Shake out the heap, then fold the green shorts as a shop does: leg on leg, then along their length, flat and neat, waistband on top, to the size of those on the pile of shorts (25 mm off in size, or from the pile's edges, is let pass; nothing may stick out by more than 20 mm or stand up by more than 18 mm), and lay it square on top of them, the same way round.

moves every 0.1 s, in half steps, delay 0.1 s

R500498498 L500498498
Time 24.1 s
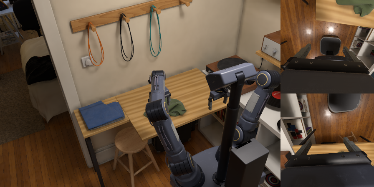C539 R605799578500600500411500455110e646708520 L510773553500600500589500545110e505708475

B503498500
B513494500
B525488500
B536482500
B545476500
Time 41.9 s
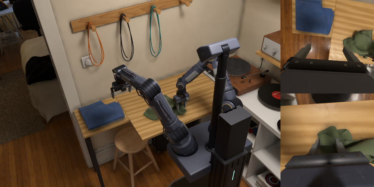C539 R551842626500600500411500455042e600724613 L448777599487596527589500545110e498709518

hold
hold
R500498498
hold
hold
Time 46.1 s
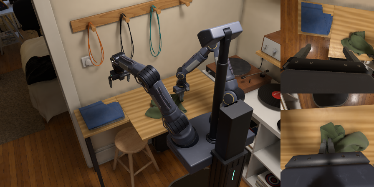C539 R551819626500600500411500455005e601700613 L448754599487595527589500545110e498686518

R502492500
hold
hold
hold
hold
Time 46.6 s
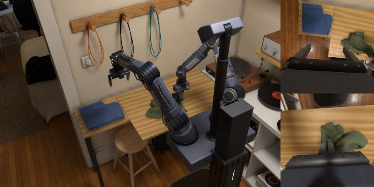C539 R551818626500600500411500455005e601699613 L448753599487596527589500545110e498684518

R502496498 L504496500
R500484500502500502500 L510498498502504500500
R500468504 L518500496506508500500
R500450506504500502500 L524500492510512500500
R498438510506500502500 L532502492512518500496
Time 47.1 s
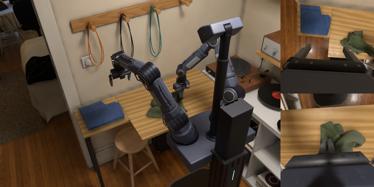C539 R551812627499600502411500455005e604696611 L450753598489594531592498540110e499684515

R496428510508500504500 L536502492512522500500
R494424512508500504500 L538502492514522500494
R494422512508500504500 L540502490514522500500
R496420512508500504500 L540502490514522500500
R496420512508500504500 L540502490516522500500
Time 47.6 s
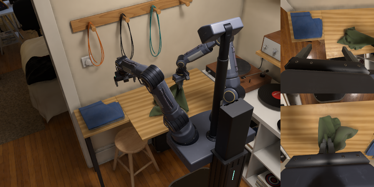C539 R549792630496600509411500455005e613689603 L460754596496590544598494520104e504683506

R496424512506500504500 L540502490516522500497
R494424512506500504500 L540502490514522498500
R496424512508500504500 L540502492514522498500
R496422512508500504500 L540502490514522500500
R496420512508500504500 L540502490514522500496
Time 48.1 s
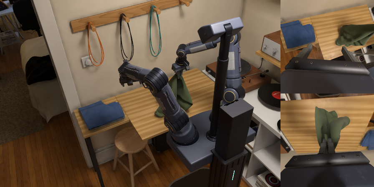C539 R548771634492599515411500455005e620685596 L470755594507583556600493499101e508683499

R496422512508500502500 L540502490514522500500
R496422512508500504500 L540502490514524500500
R496422512508500504500 L542502488514524500500
R496420512508500504500 L542502488514522498497
R494422510508500504500 L540502488514522498500
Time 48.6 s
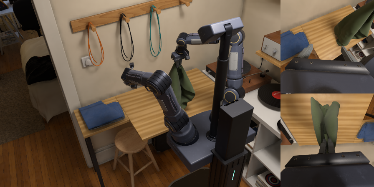C539 R546749638489597522411500455005e623684592 L482756592521574564597494475094e511683495

R494424510508500504500 L540502490514522500500
R494420512508500504500 L540502488516522500500
R496420512508500504500 L542502488514522500497
R498426512508500504500 L540502488514522500500
R498432510508500504500 L536502490512520500500
